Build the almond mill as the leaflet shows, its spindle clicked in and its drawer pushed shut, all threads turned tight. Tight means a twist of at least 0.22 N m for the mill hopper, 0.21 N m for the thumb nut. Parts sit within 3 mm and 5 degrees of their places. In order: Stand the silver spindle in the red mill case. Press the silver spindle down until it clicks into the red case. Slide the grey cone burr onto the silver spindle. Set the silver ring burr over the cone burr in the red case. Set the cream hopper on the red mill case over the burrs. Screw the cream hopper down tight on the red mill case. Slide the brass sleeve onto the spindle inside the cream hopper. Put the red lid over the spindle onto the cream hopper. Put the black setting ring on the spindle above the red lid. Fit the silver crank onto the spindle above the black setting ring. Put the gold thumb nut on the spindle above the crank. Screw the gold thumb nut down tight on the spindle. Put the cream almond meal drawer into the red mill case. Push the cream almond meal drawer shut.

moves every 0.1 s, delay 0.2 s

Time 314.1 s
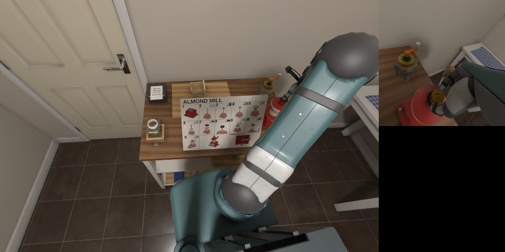C558 R628657390475596509584517551019t513523624i517569625m506545563e574549312 E488558

R500483500t501500500i499502500m500500506
R500489500m500500506
hold
hold
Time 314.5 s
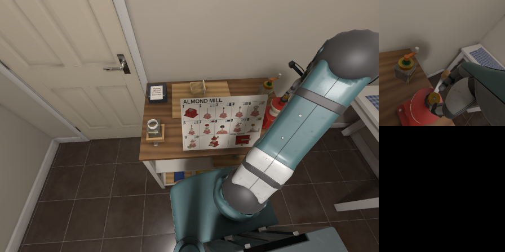C558 R628651390475596509584517551020t514522624i515571625m506544570e572547311 E488558

hold
R505497508500497498500t500512500i500489500m500500501
R512495517499493496500
R516497522499490493500t500511500i500489500
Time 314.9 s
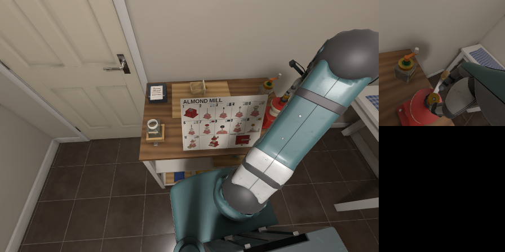C558 R629650392476597509584516553018t515524624i515570625m506544574e573547311 E488558

R517499525499487491500t501508498i501493498m500500499
R517499526499486490500t500502500i500497500m499500500
R517500525499487490500t501509497i501491497m500500499
R515504522499488491500t500499501i500501501m500500501
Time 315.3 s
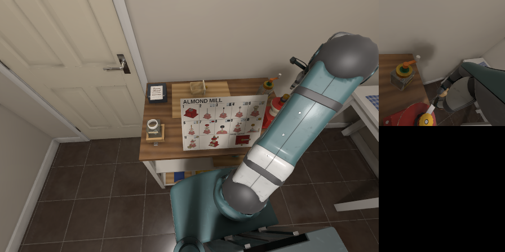C558 R635649400485599504575509565000t515536624i516558624m506544574e575552315 E488558

R512509518499489492500t501509497i501492497m500500499
R507513510500492494500t499495501i499505501m500500501
R502515502500495496500i499504501
R503510495500499498500t499494502i499505502
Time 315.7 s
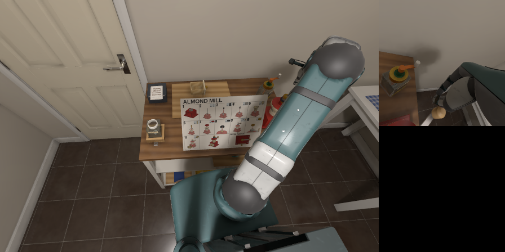C558 R642652409497600500564502577000t516540623i517554623m506544574e579559321 E488558

R507503490
R509500488500502500500
R510499487500503500500
R510500486500503500500
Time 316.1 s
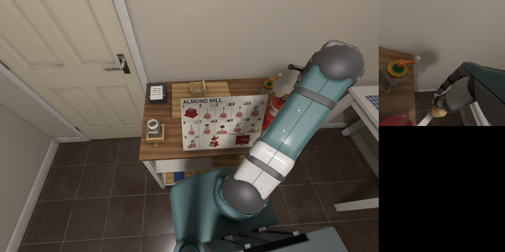C558 R645655406500600500563500578000t518536624i516559625m506544575e581560321 E488558

R510500485500503500500t495498500
R508500485t492497500
R506500487500502500500t490496500
R505500491t488496500
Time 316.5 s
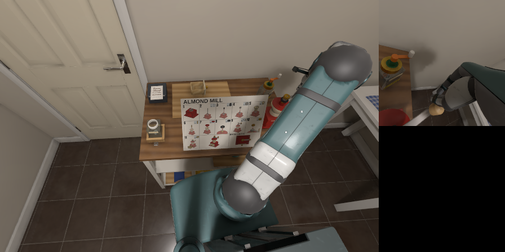C559 R648655400500600500566500575000t522537624i516559625m506544575e582559318 E488558

Rt487495500
R501500498t487495501
Rt487495501
R500501499
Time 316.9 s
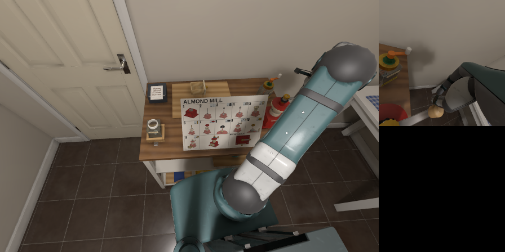C559 R649655399500600500567500574000t518536624i516559625m506544575e582558317 E488558

Rt490495500
hold
Rt495494500
Rt497494501
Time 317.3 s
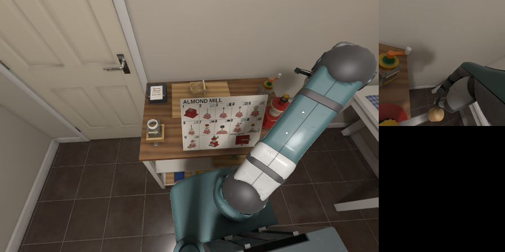C558 R649655399500600500567500575000t510536624i516559625m506544575e582558317 E488558

Rt499495501
Rt500495501
Rt502495501
R499498501t503495501
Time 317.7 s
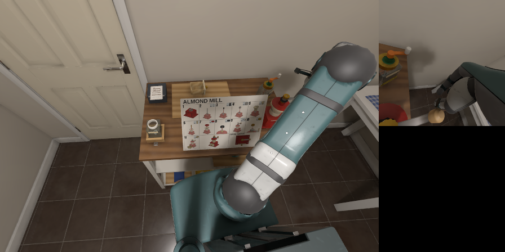C558 R649655399500600500567500575002t510534624i516559625m506544575e582558318 E488558

R498494505500499500500t503496501
R498487507t503498501
R498479505t503502500
R499478502t502504499
R499488500t501504499
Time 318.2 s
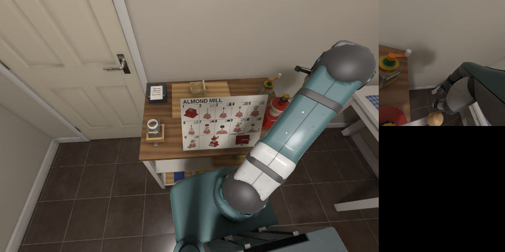C558 R649651401500600500566500575006t513531625i516559625m506544575e581557317 E488558

R500497500
hold
hold
R494489498500499500500
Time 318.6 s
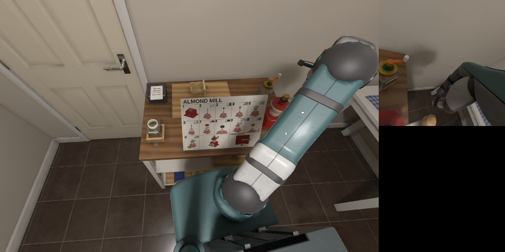C558 R648646401500600500566500575002t515534624i516559625m506544575e580556317 E488558

R486479497
R473479495501498501500
R461484492501498501500
R453489491501497502500
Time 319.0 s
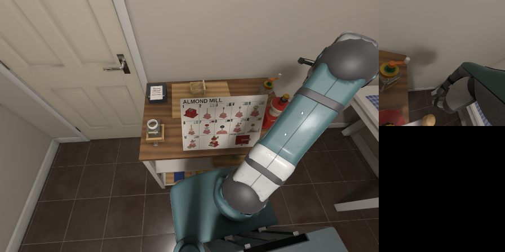C558 R646642400500600500565500576002t515535624i516559625m506544575e577553315 E488558

R449492490502497502500
R448494490502497502500
R447495490502497503500
R447495491502497503500
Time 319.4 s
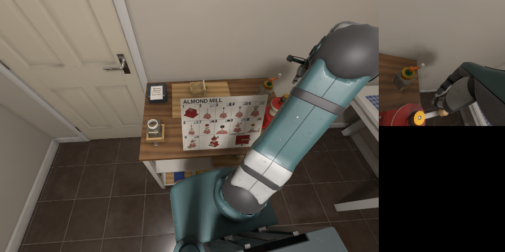C558 R624636396498600503562499579002t515535624i516559625m506544575e564541305 E488558

R447495491502497503500
R446495491502496503500
R446495491502496503500
R447495491502496504500
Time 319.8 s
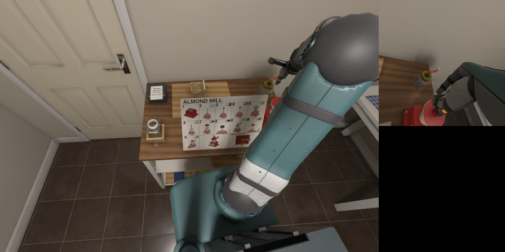C558 R604634392495600506558498581002t515535624i516559625m506544575e556535299 E488558

R447494491502495504500
R446494491502495504500
R446495491502495504500
R446495491501494504500
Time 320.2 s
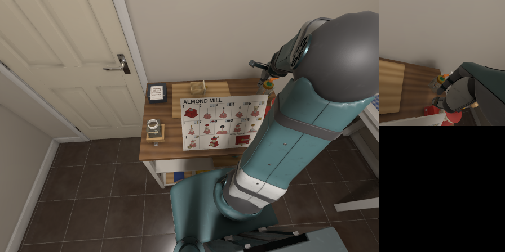C558 R578632387489599510552497585002t515535624i516559625m506544575e545531286 E488558

R445495492501493504500
R445495492501493505500
R445495491501493505500
R445494491501492504500
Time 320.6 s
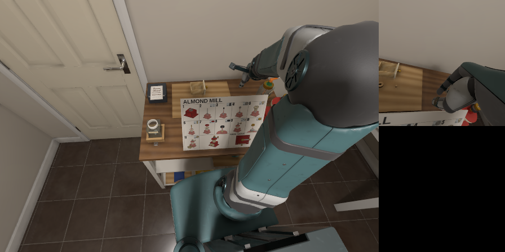C558 R558630383484598511545498589002t515535624i516559625m506544575e541529280 E488558

R445494491501491504500
R444495491501491504500
R444494491501491504500
R444494491500490504500
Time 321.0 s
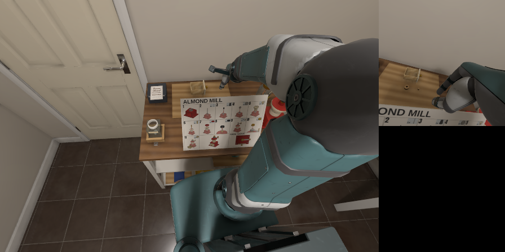C558 R533627379476596510533498594002t515535624i516559625m506544575e539529271 E488558

R444494491500489504500
R445495492500490504500
R447495492500490503500
R452495492499490502500
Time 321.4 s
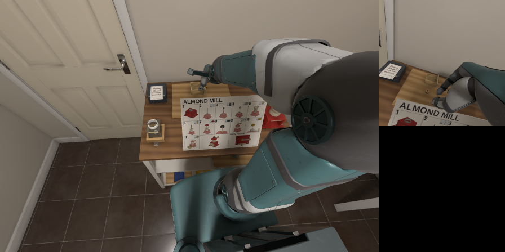C558 R510625374470595507518499598002t515535624i516559625m506544575e539529269 E488558

R459496493499492502500
R474497496500495502500
R489499498
hold
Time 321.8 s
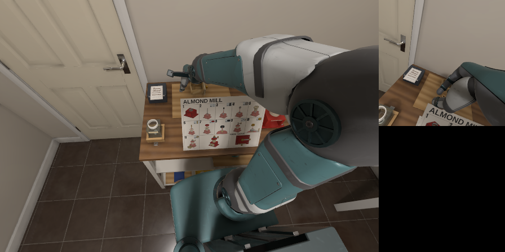C558 R494623371467594502507500600002t515535624i516559625m506544575e539529271 E488558

hold
hold
hold
B500500499
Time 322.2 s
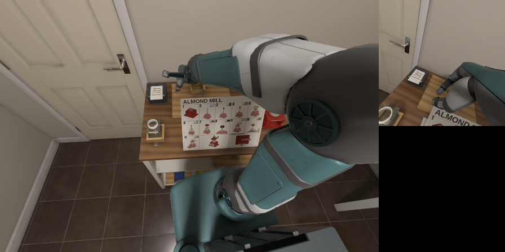C558 R491623371466594502505500600002t515535624i516559625m506544575e539529271 E488558

B500500496
B499500491
B498500485
B498500480
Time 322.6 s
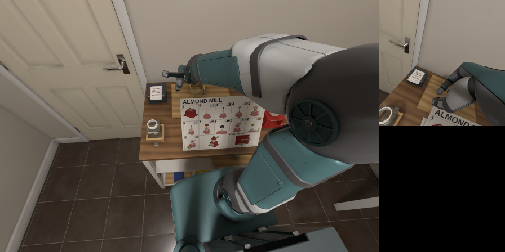C558 R491623371466594502505500600002t515535624i516559625m506544575e539529271 E488558

B498500476
B497500472
B497500467
R501499500 B497500463
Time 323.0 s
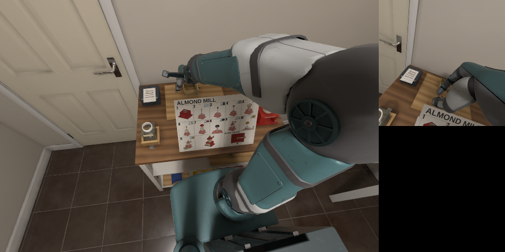C558 R491623371466594502505500600002t515535624i516559625m506544575e538529271 E488558

B496500458
B495500454
B495500450
B495500447
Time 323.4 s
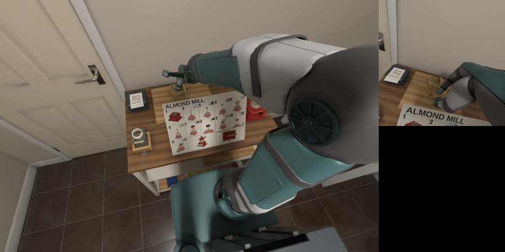C558 R491623371466594502505500600002t515535624i516559625m506544575e538529271 E488558

B495500443
B494500439
R501500500 B494500436
B493500432
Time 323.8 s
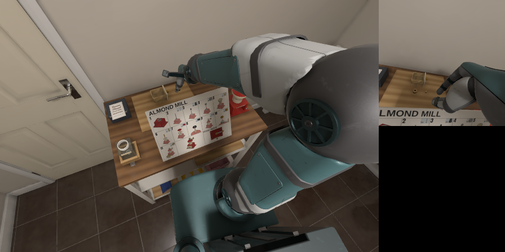C558 R491623371466594502505500600002t515535624i516559625m506544575e538529271 E488558

B493500430
R501500500500500500500 B493501427
R501500500 B493501424
B492501422
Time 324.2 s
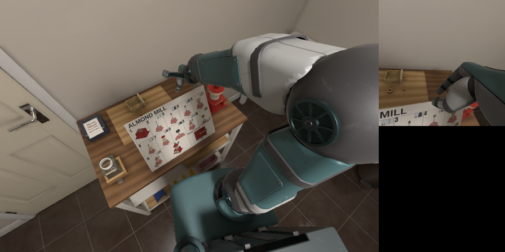C558 R491623371466594502505500600002t515535624i516559625m506544575e539529271 E488558

B492501421
B492501419
B492501417
B492501416
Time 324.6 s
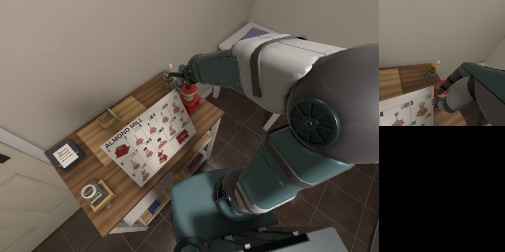C558 R491623371466594502505500600002t515535624i516559625m506544575e539529271 E488558

B492501415
B492501414
B492501414
B492501414
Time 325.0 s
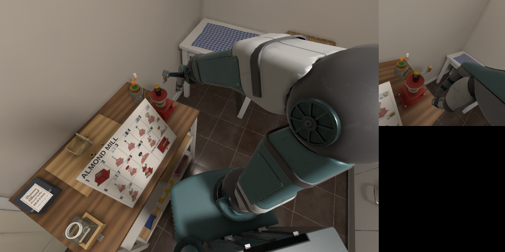C558 R491623371466594502505500600002t515535624i516559625m506544575e539529271 E488558

B492501414
B491501415
B491501416
B492501417
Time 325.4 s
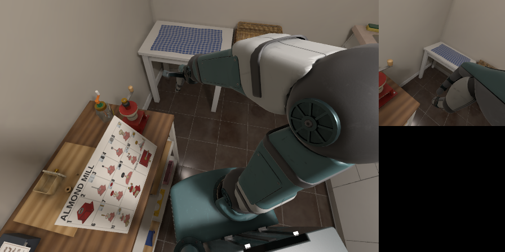C558 R491623371466594502505500600002t515535624i516559625m506544575e538529271 E488558

B493501418
B493501419
B492501421
B492501423
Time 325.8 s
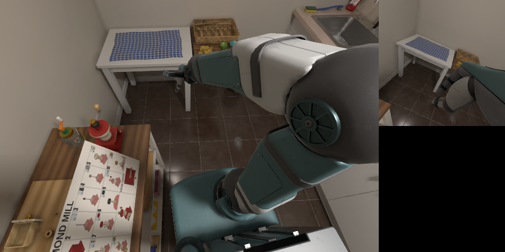C558 R491623371466594502505500600002t515535624i516559625m506544575e539529271 E488558

B493501425
B494501428
B494501431
B494501434
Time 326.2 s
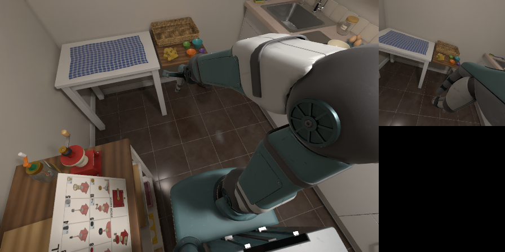C558 R491623371466594502505500600002t515535624i516559625m506544575e538529271 E488558

B494501436
R500500500 B494501439
B495501444
B495501448
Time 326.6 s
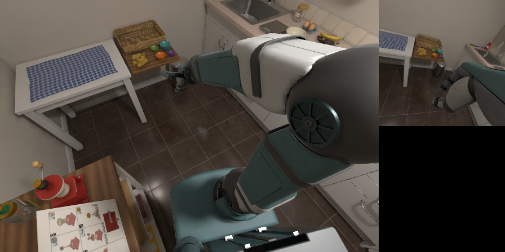C558 R491623371466594502505500600002t515535624i516559625m506544575e539529271 E488558

B495501451
B496501455
B497501459
B497501463
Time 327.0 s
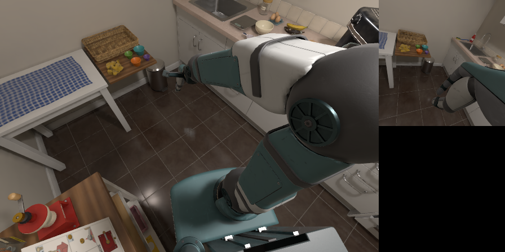C558 R491623371466594502505500600002t515535624i516559625m506544575e538529271 E488558

R500500500 B497501468
B497501473
B498501477
B499501482
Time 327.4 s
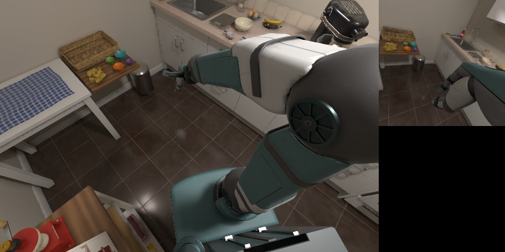C558 R491623371466594502505500600002t515535624i516559625m506544575e539529271 E488558

R499500500 B499501486
B499501491
B500501496
B502501500
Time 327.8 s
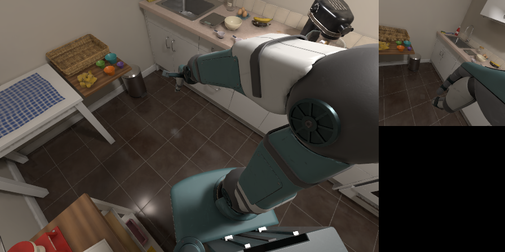C558 R491623371466594502505500600002t515535624i516559625m506544575e539529271 E488558

B506501504
B510501508
B515501510
B520501512
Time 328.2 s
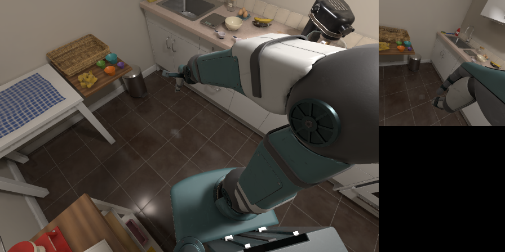C558 R491623371466594502505500600002t515535624i516559625m506544575e539529271 E488558

B524501515
B528501517
B532501520
B537501523
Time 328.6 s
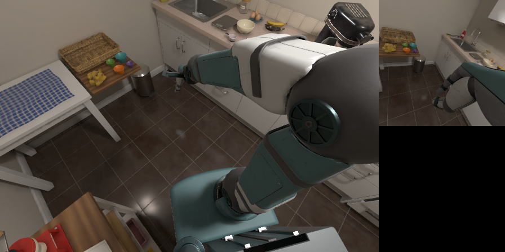C558 R491623371466594502505500600002t515535624i516559625m506544575e539529271 E488558

B540501526
B544501530
R499500500 B548501534
B551501538
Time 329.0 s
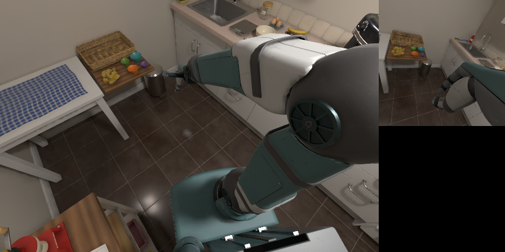C558 R491623371466594502505500600002t515535624i516559625m506544575e538529271 E488558

B554501542
B557501546
B561501549
B563502553
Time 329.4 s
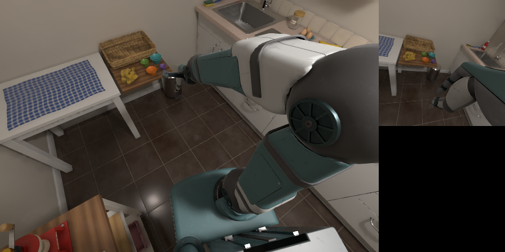C558 R491623371466594502505500600002t515535624i516559625m506544575e538529271 E488558

B565502557
R499500499 B567503558
B569503560
B570503561
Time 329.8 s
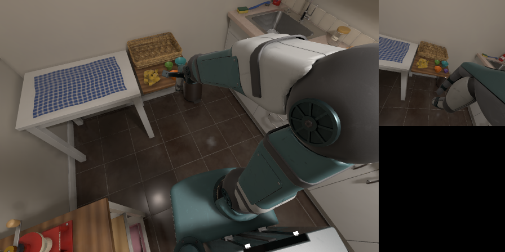C558 R491623371466594502505500600002t515535624i516559625m506544575e538529271 E488558

B572503562
R499500500 B573504564
B574504566
B574504565
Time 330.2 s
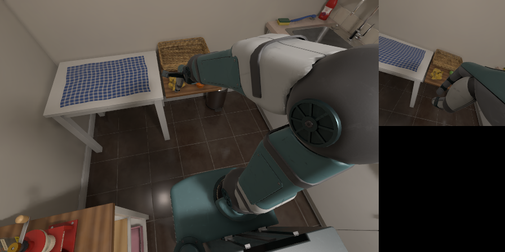C558 R490623371466594502505500600002t515535624i516559625m506544575e538529271 E488558

B574504564
B574505564
B574505564
B573505562
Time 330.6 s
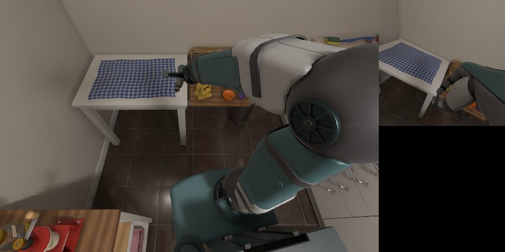C558 R490623371466594502505500600002t515535624i516559625m506544575e538529271 E488558

B571504560
B570504559
R499500499500500500500 B569504558
B567504557
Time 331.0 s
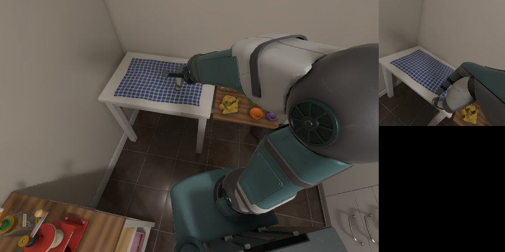C558 R490623371466594502505500600002t515535624i516559625m506544575e538529271 E488558

B565504555
B562504553
R500499499 B560504550
B557503547
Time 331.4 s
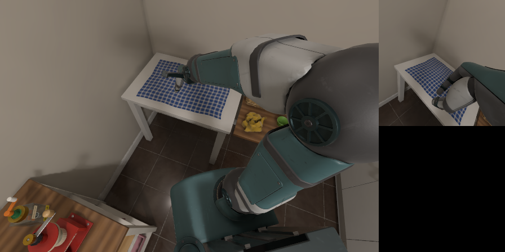C558 R490623371466594501505500600002t515535624i516559625m506544575e538529271 E488558

B554503543
B550503541
R500500499 B547503538
B543502534
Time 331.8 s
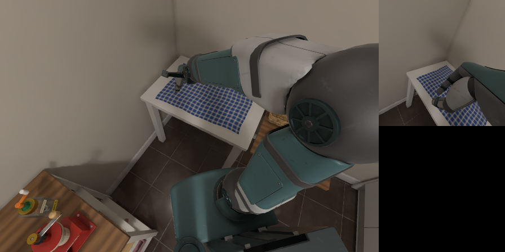C559 R490623371466594501505500600002t515535624i516559625m506544575e539529268 E488558

B539502529
B535502526
B531501522
B527501517
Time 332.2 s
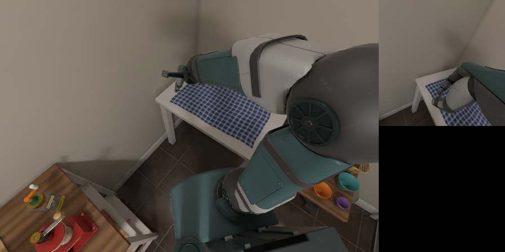C559 R490623371466594501505500600002t515535624i516559625m506544575e539529269 E488558

R501499500 B523501514
B518501511
B513500507
R501500499 B509500505
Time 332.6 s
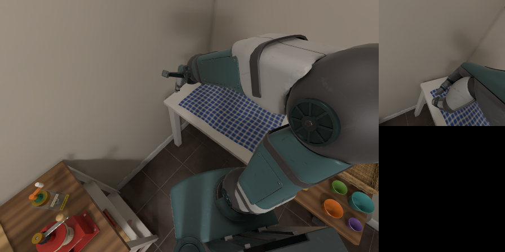C559 R491623371466594501505500600002t515535624i516559625m506544575e539529270 E488558

B505500504
hold
B500500503
B501500504
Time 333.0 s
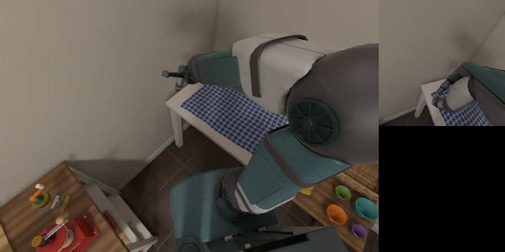C558 R491623371466594502505500600002t515535624i516559625m506544575e539529271 E488558

B503500505
B504500505
B505500504
B505500504
